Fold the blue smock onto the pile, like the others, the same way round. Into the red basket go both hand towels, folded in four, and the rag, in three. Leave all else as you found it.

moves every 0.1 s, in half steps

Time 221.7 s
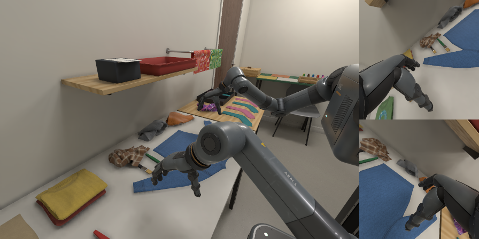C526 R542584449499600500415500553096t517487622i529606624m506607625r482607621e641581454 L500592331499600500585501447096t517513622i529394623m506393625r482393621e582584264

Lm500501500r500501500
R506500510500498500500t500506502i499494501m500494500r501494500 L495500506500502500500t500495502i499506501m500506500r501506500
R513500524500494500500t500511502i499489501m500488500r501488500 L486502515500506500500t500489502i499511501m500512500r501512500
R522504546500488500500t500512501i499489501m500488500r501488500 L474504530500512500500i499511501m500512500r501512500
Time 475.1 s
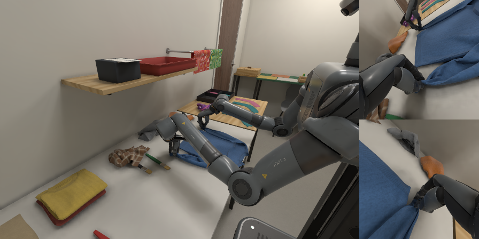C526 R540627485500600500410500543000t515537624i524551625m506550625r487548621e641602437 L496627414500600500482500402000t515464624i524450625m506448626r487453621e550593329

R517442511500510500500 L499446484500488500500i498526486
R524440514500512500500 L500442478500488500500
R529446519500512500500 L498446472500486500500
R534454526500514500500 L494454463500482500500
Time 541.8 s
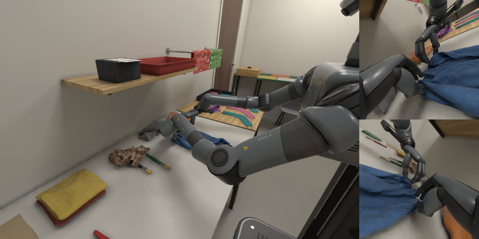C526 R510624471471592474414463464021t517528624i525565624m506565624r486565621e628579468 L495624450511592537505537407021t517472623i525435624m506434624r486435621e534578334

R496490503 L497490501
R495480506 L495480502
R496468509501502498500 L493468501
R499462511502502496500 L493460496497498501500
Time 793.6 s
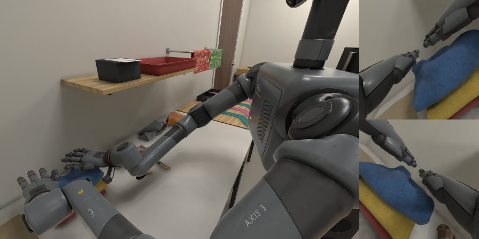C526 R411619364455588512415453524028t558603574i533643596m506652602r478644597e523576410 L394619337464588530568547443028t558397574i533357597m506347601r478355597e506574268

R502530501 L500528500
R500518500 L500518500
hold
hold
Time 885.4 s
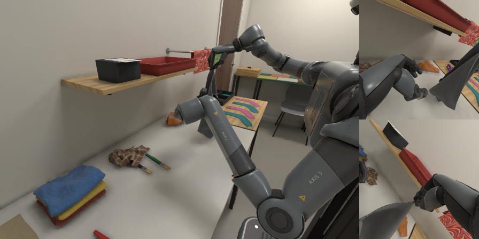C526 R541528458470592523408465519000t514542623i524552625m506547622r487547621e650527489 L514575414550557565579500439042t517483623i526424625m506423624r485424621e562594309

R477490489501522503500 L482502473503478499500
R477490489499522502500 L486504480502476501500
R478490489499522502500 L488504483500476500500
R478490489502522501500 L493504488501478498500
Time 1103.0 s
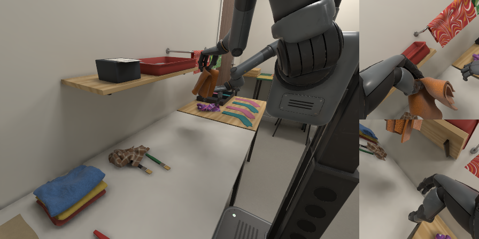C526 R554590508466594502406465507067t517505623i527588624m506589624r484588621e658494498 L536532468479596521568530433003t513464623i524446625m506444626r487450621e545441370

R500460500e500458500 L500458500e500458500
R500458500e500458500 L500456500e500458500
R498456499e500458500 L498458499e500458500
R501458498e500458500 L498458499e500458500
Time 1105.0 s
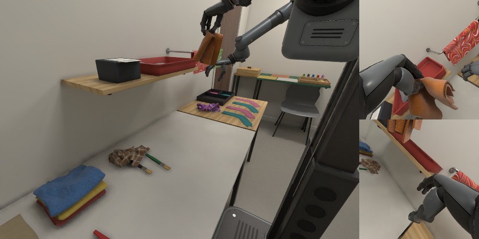C526 R554549508466594503406466507067t517505623i527588624m506589624r484588621e657451499 L536490468479595521568530433003t513464623i524446625m506444626r487450621e545397371

Le500496500
hold
hold
hold
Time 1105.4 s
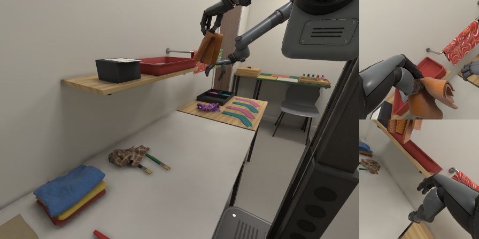C526 R554549508466594503406466507067t517505623i527588624m506589624r484588621e657451499 L536490468479596520568530433003t513464623i524446625m506444626r487450621e545396371

hold
hold
hold
hold
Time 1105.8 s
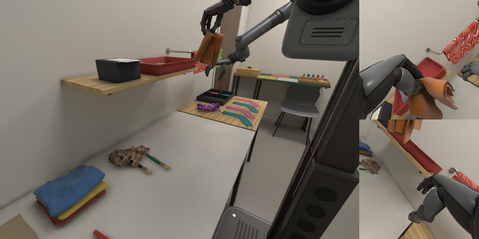C526 R554548508466594502406466507067t517505623i527588624m506589624r484588621e657451499 L536490468479596521568530433003t513464623i524446625m506444626r487450621e545396371

L491490505501498498500e484504497
L483478512501496498500e470510494
L471468519500496500500
L459466524498494499500
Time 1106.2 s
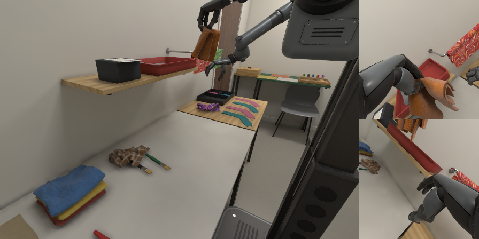C526 R554548508466594503406466507067t517505623i527588624m506589624r484588621e657451499 L531485471479596520570529435003t513464623i524446625m506444626r487450621e541398370

L456470530500494500500
L453476532502496501500
L450482533501496503500e493512514
L447484534501496503500e494512517
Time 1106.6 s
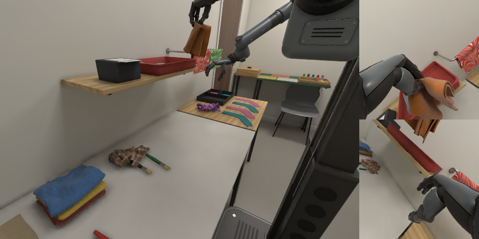C526 R554548508466594503406466507067t517505623i527588624m506589624r484588621e657451499 L520480479477595519572530437003t513464623i524446625m506444626r487450621e539400372

L447488534504496502500e490514520
L446492533504498502500e488516521
R500500500 L446496533503498504500
L448498532504496504500
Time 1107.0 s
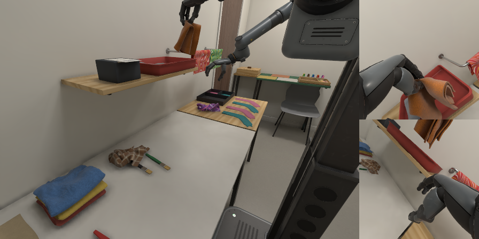C526 R554548508466594503406466507067t517505623i527588624m506589624r484588621e657451499 L509479486476595521573532439003t513464623i524446625m506444626r487450621e536403377

L450500533505496507500
L447500534507496508500e491526527
L447504534507496508500e491526527
L450504533507498508500e489528528
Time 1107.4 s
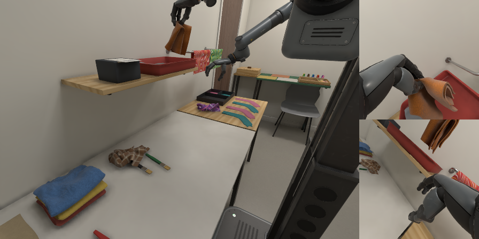C526 R554548508466594502406466507067t517505623i527588624m506589624r484588621e657451499 L497479494470592524572538443003t513464623i524446625m506443626r487450621e534409382

L448506532507498508500e487532527
L448510532507498508500
L447512532507498508500e469548523
L447514530507498508500e465552521
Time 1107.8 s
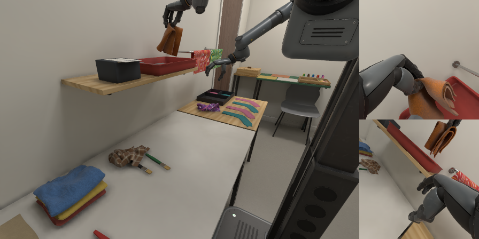C526 R554548508466594503406466507067t517505623i527588624m506589624r484588621e657451499 L486481501465589527571545445003t513464623i524446625m506443626r487450622e529417388

L450520529506498510500i498525487
L455524529506498510500e477556524
L458534526507498508500e472564520
L464540523506498505500
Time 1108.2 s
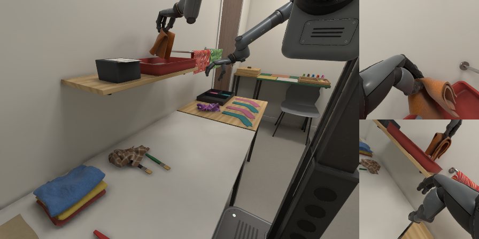C526 R554549508466594503406466507067t517505623i527588624m506589624r484588621e657451499 L476488507459586530569551448002t513464623i524446625m506443626r487450622e524430393

L475540514m500518491
L485530508504500502500
L495516502e488522501
hold
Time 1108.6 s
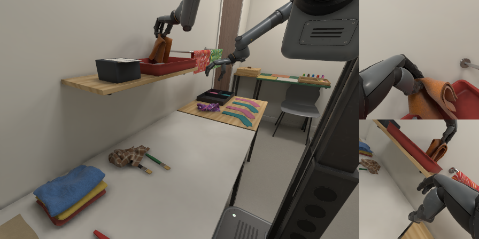C526 R554549508466594502406466507067t517505623i527588624m506589624r484588621e657451499 L473493509458585532568552449002t513464623i524446625m506443626r487450622e522438395

hold
hold
hold
hold
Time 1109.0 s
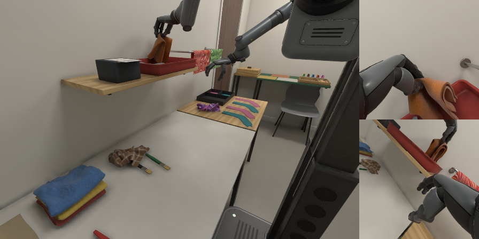C526 R554548508466594502406466507067t517505623i527588624m506589624r484588621e657451499 L473493509458585532568553449002t513464623i524446625m506443627r487450622e521438395

hold
hold
hold
hold
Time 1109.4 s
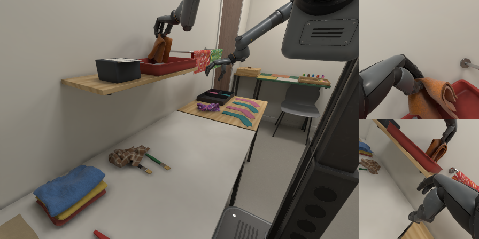C526 R554548508466594502406466507067t517505623i527588624m506589624r484588621e657451499 L473493509458585532568553449002t513464623i524446625m506443627r487450622e521438395

hold
hold
hold
hold
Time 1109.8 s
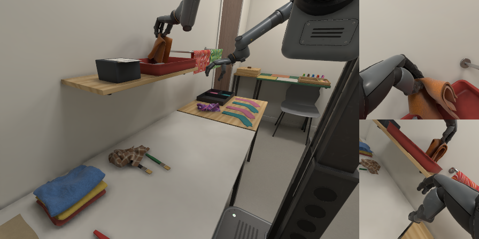C526 R554548508466594502406466507067t517505623i527588624m506589624r484588621e657451499 L473493509458585532568553449002t513464623i524446625m506443627r487450622e521438395

hold
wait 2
L500500500
L500502500
L505506498
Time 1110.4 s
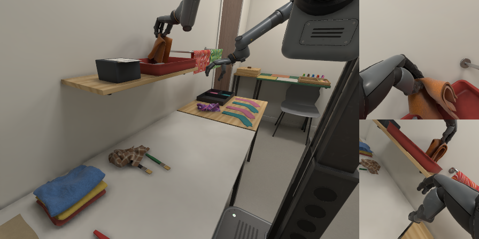C526 R554548508466594502406466507067t517505623i527588624m506589624r484588621e657451499 L473493509458585532568553449002t513464623i524446625m506443627r487450622e521438395

L511510496498500499500
L517514493
L521516490499500497500
L522514486497500496500
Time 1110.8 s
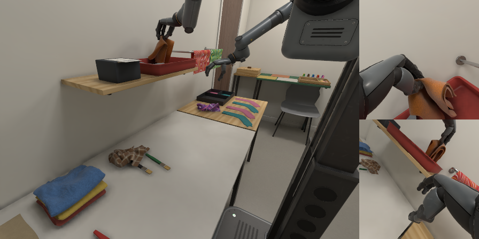C526 R554548508466594502406466507067t517505623i527588624m506589624r484588621e657451499 L476496508459586531569551449002t513464623i524446625m506443626r487450622e521438394

L523508485494498495500
L523506485495498493500
L523506485495498493500t509460478e504482496
L523508485495498493500e506482496
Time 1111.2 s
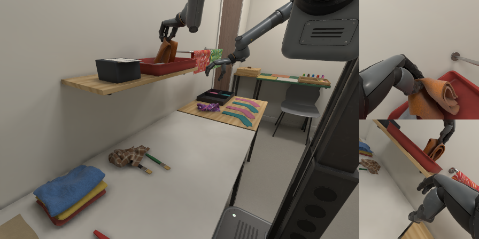C526 R554548508466594502406466507067t517505623i527588624m506589624r484588621e657451499 L481498504463589527572546448002t513464623i524446625m506443626r487450621e521434393

L523510485494498490500
L522512486494498490500
L522514486494498490500
L520516487492498489500
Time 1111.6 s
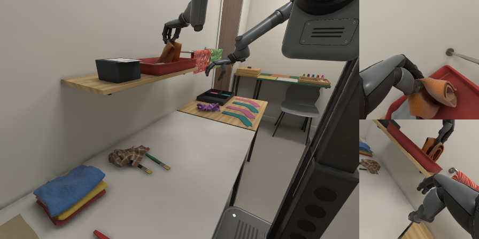C526 R554548508466594502406466507067t517505623i527588624m506589624r484588621e657451499 L486501501469592523575539447002t513464623i524446625m506444626r487450621e521432392

L517514488491498491500
L513510491495498493500
L510508494
L504504497499500497500
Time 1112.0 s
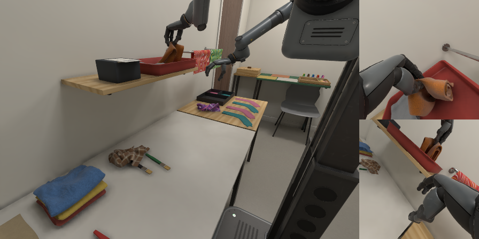C526 R554548508466594502406466507067t517505623i527588624m506589624r484588621e657451499 L489504499473594519578533446002t513464623i524447625m506444626r487450621e521432392

hold
hold
hold
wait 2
L506500501
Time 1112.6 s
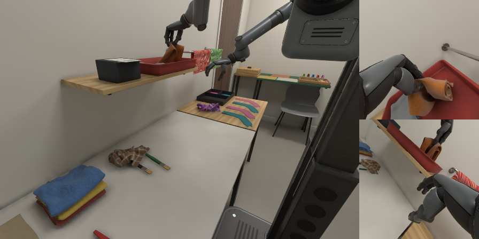C526 R554548508466594502406466507067t517505623i527588624m506589624r484588621e657451499 L489504499474595519578532446002t513464623i524447625m506444626r487450621e521432392

L512500504498498499500
L517502506499496497500
L522502506497496496500
L524502505497496496500i498525487e516498512
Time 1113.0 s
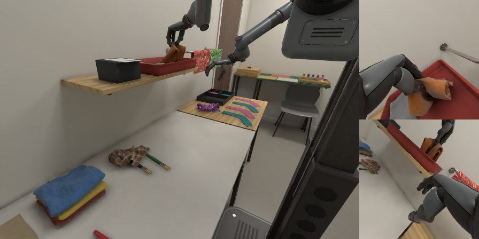C526 R554548508466594502406466507067t517505623i527588624m506589624r484588621e657451499 L493504500475595517579530447002t513464623i524447625m506444626r487450621e523433393

L524502505497496496500e516496512
L521504502497496496500
L522506500497494496500
L522508495498494495500
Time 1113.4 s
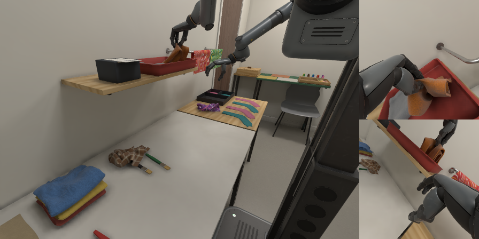C526 R554548508466594503406466507067t517505623i527588624m506589624r484588621e657451499 L498505501477596514582527449002t513464623i524447625m506444626r487450621e526432396

L521506497498494495500
L517506497497496496500t510459478
L513506497496496498500
hold
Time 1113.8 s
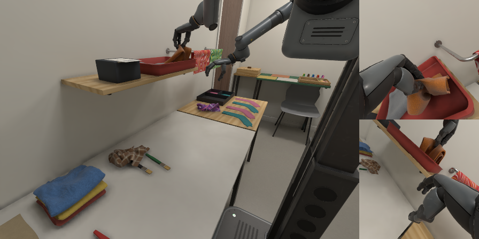C526 R554548508466594502406466507067t517505623i527588624m506589624r484588621e657451499 L502507500479597512584524452003t513464623i524447625m506444626r487450621e527433397

hold
L499498497501500498500
hold
hold
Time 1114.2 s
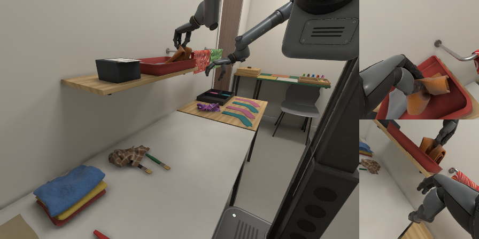C526 R554548508466594502406466507067t517505623i527588624m506589624r484588621e657451499 L502507500480597512584524452003t513464623i524447625m506444626r487451621e527433397

hold
L502500501
hold
L503504499498500499500
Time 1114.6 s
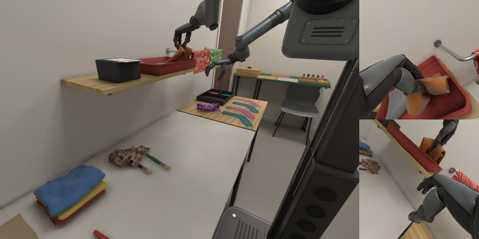C526 R554548508466594502406466507067t517505623i527588624m506589624r484588621e657451499 L502507500480597512584523452003t513464623i524447625m506444626r487451621e527433397

L502508496497500496500
L504514497496500494500
L504516497495500491500
L504518497495500488500
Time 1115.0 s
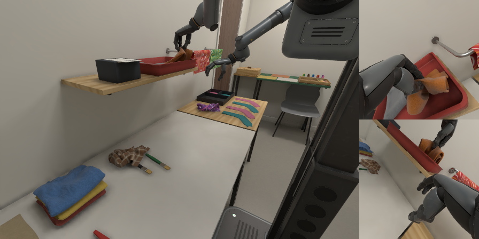C526 R554548508466594503406466507067t517505623i527588624m506589624r484588621e657451499 L503510500485598509585517451003t513465623i524447625m506444626r487451621e526434397

L502518496495500488500
L502518496493500488500
L501518498493500488500e501510503
L499514497494500490500
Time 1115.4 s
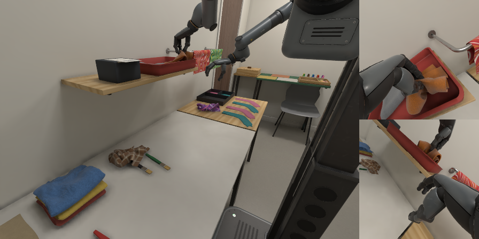C526 R554548508466594503406466507067t517505623i527588624m506589624r484588621e657451499 L503514499494600504586507450003t513465623i524447625m506444626r487451621e525437398

L499508497496500494500
L498504499
hold
hold
hold
